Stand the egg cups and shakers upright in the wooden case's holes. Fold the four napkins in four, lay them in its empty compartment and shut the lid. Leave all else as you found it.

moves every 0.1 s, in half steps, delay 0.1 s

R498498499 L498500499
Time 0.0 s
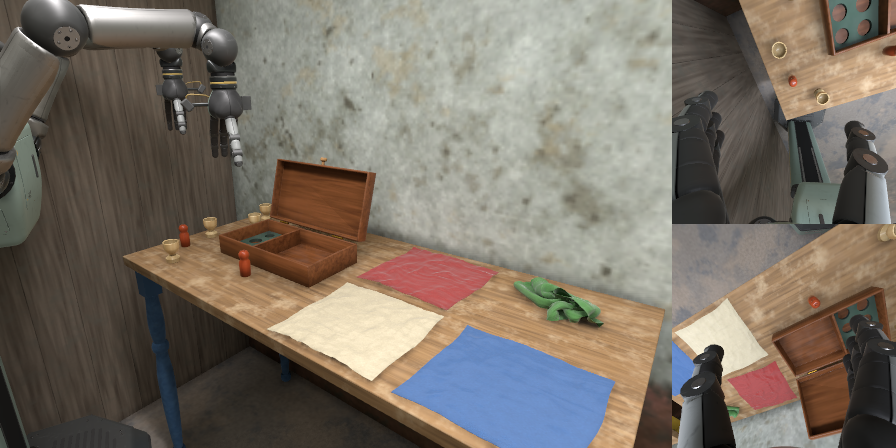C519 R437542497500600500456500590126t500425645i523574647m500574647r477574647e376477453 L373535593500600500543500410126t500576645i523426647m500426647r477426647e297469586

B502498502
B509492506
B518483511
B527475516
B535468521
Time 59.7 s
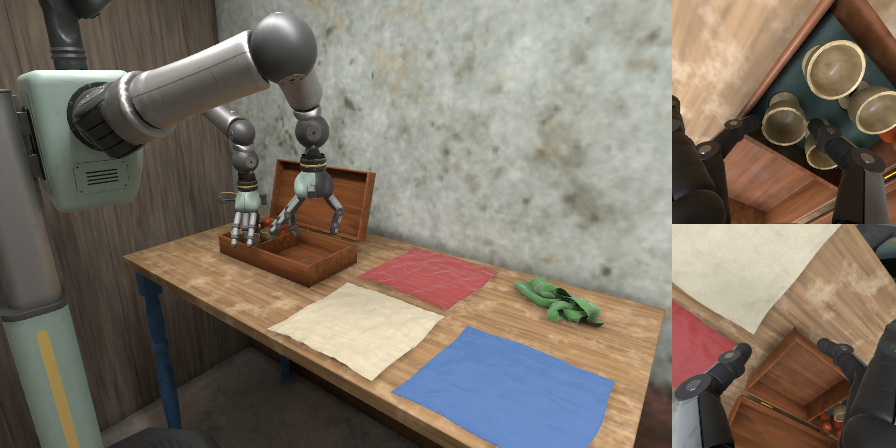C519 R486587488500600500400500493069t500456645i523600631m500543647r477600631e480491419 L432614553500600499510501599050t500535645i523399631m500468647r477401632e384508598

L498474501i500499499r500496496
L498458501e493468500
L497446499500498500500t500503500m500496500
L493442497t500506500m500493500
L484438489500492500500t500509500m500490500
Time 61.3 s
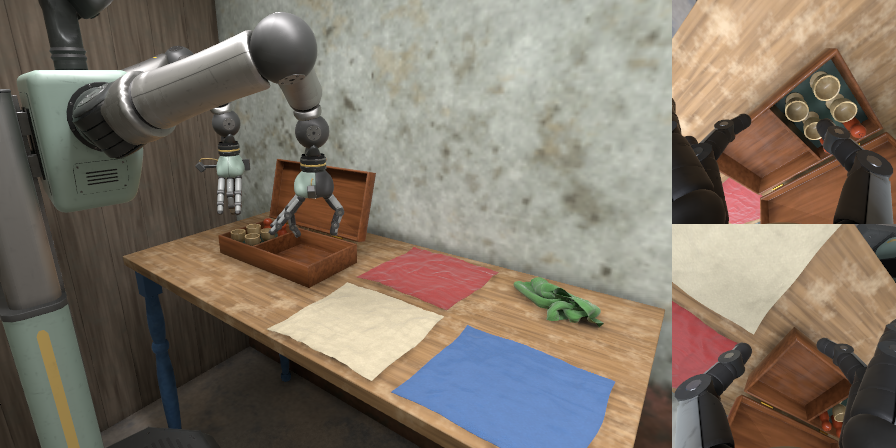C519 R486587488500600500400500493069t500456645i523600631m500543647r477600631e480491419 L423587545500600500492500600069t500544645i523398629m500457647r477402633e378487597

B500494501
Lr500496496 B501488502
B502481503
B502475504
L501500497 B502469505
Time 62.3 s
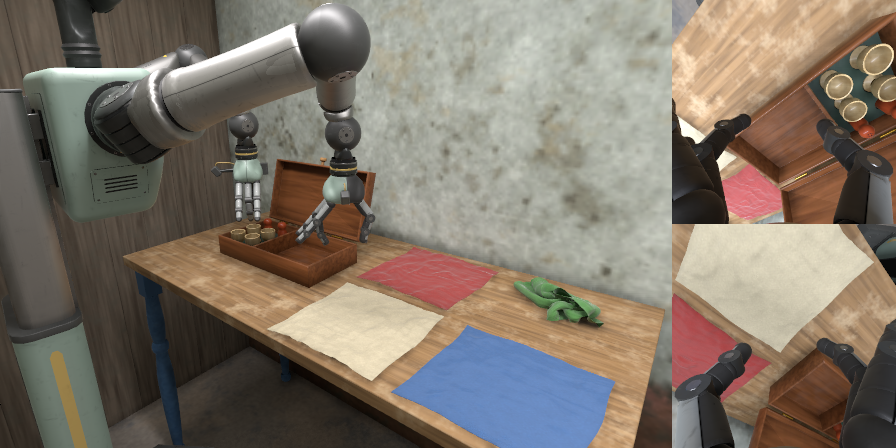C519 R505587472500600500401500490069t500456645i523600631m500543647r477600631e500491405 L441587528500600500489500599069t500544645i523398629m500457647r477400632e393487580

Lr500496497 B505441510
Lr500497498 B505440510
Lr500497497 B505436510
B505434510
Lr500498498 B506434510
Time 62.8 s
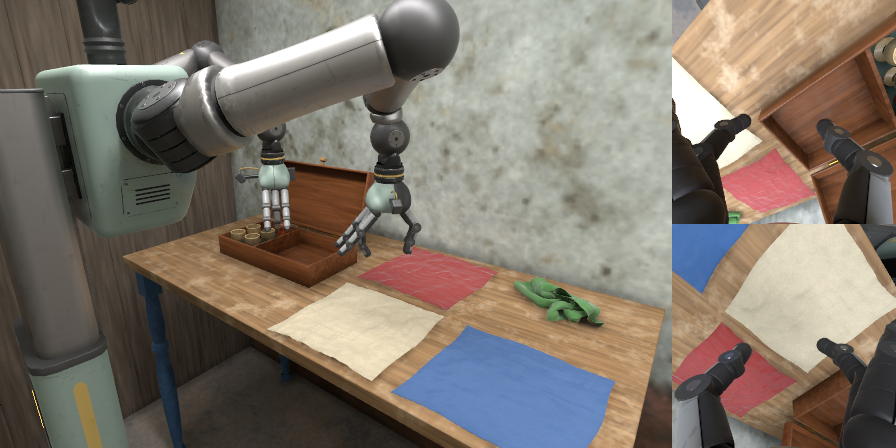C519 R528587454500600500401500486069t500456645i523600631m500543647r477600631e525491387 L462587507500600500485500599069t500544645i523398629m500457647r477399631e411487558

B506433511
B506432511
B506433511
B506433510
B505436510
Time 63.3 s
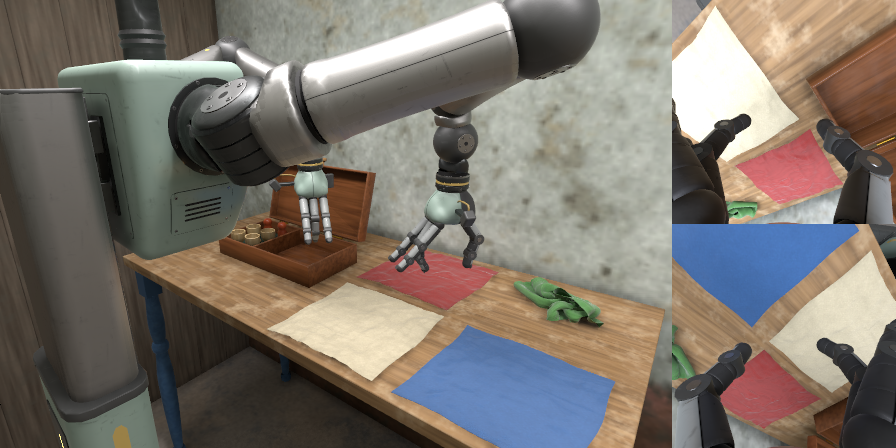C519 R555587435500600500402500482069t500456645i523600631m500543647r477600631e554491368 L486587486500600500481500598069t500544645i523398629m500457647r477399631e434487535

B505438510
B505441510
B505444509
B504450508
B504453507
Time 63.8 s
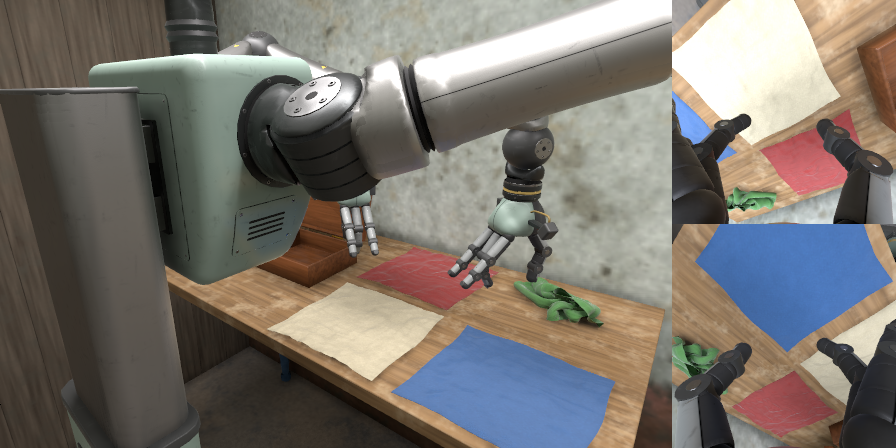C519 R579587419500600500402500479069t500456645i523600631m500543647r477600631e581491352 L509587468500600500478500598069t500544645i523398629m500457647r477399631e455487514

B503459507
B503464506
B502468505
B502475504
B501481503
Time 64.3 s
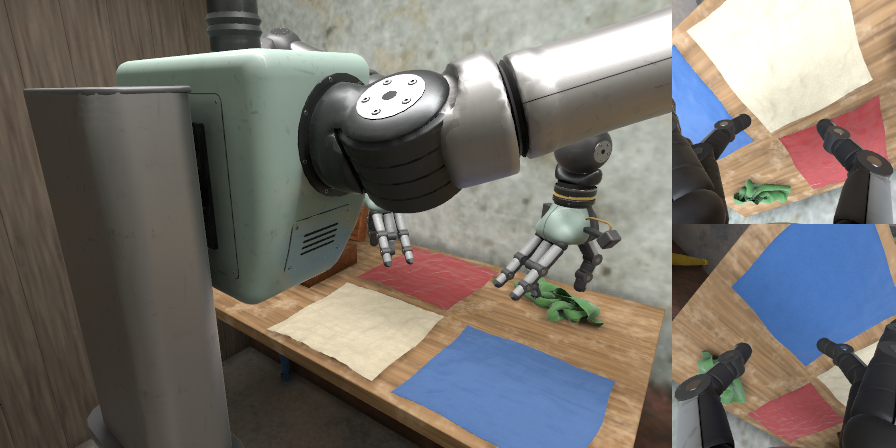C519 R594587410500600500403500476069t500456645i523600631m500543647r477600631e599491342 L523587456500600500476500597069t500544645i523398629m500457647r477399631e469487501

B501487502
B501493501
hold
hold
hold
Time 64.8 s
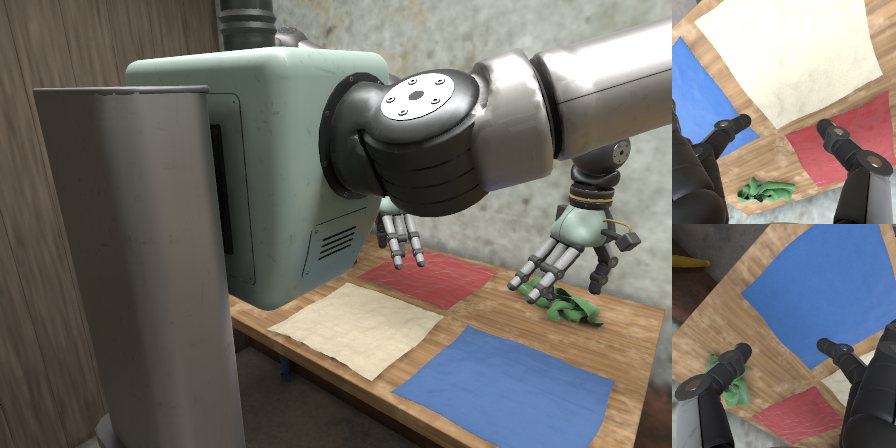C519 R598587408500600500403500476069t500456645i523600631m500543647r477600631e604491339 L527587454500600500475500597069t500544645i523398629m500457647r477399631e473487497

hold
hold
E497500
E480501
E454502
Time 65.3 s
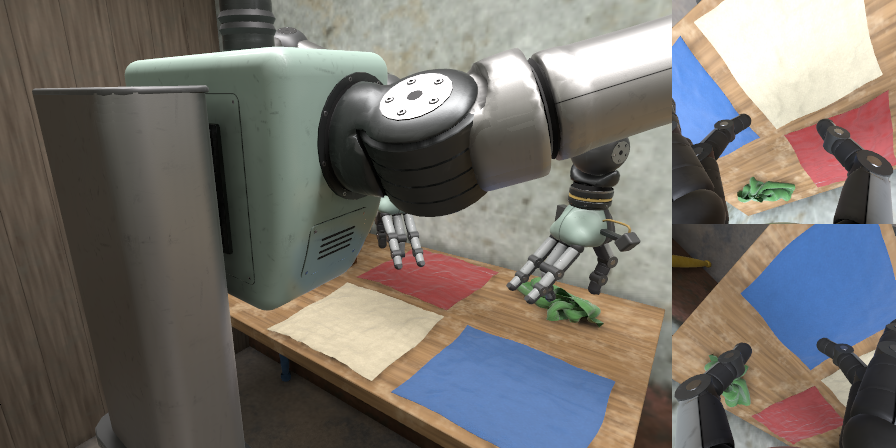C519 R598587408500600500403500476069t500456645i523600631m500543647r477600631e604491339 L526587454500600500475500597069t500544645i523398629m500457647r477399631e473487497

E434503
E432504
E452503
hold
hold
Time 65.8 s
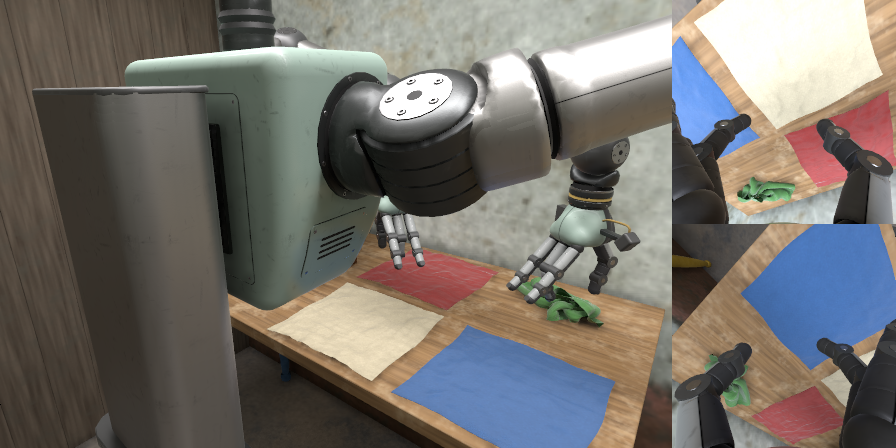C519 R598587408500600500403500476069t500456645i523600631m500543647r477600631e604491339 L526587454500600500475500597069t500544645i523398629m500457647r477399631e473487497

hold
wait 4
Lt500505501i500504503m500495501r500502501
Lt500514503i500512510m500488502r500508506
Lt500522502i500522514m500477501r500516511
Lt500524500i500524514m500478500r500520512
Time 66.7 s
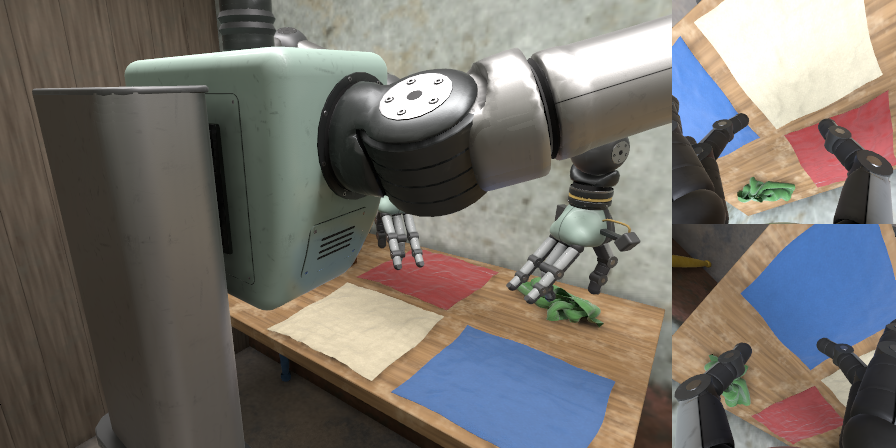C519 R598587408500600500403500476069t500456645i523600631m500543647r477600631e604491339 L526587454500600500475500597079t500549646i523402632m500452648r477404635e473487497

Li500518509r500515507
Lm500489498r500507502
Lt500508498
Lt500504499m500496499
Rt500499500 Lr500499498
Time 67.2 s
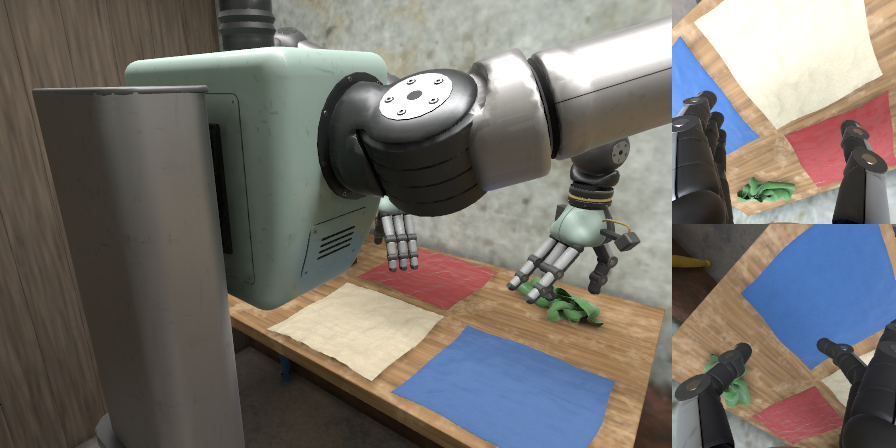C519 R598587408500600500403500476069t500456645i523600631m500543647r477600631e604491339 L526587454500600500475500597126t500573646i523425646m500427647r477427648e473487497

Rt500495501i500499500m500505501r500499500 Lt500500499
Rt500487503i500493505m500511502r500493505
Rt500474501i500484510m500523501r500484510
Rt500476500i500480511m500523500r500480511
Rt500481498i500485507r500485507 Lt500501500
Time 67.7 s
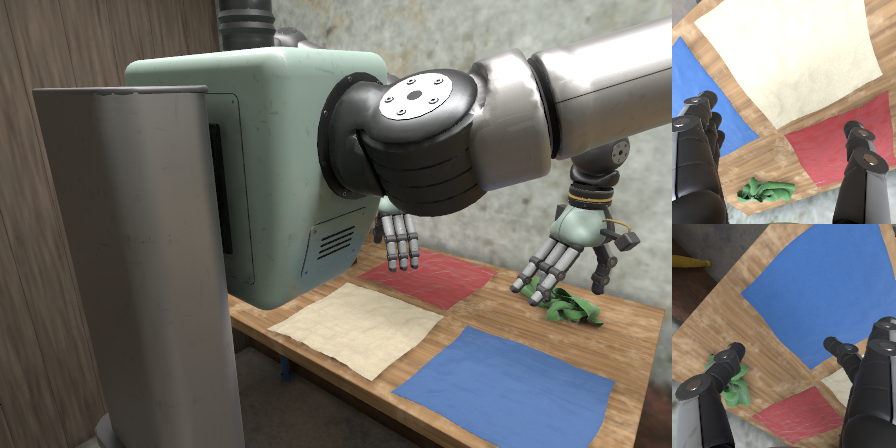C519 R598587408500600500403500476092t500444647i523590639m500554649r477590639e604491339 L526587454500600500475500597126t500575645i523426646m500426647r477426646e473487497

Rm500511498
Rt500494498
Rt500497499i500500499r500500499
Rt500501500i500498500m500499500r500498500 Lt500498500i500502500m500502500r500503500
R491500502500498500500t500505500i500494500m500495500r500494500 L494502502500502500500t500494500i500506500m500505500r500506500
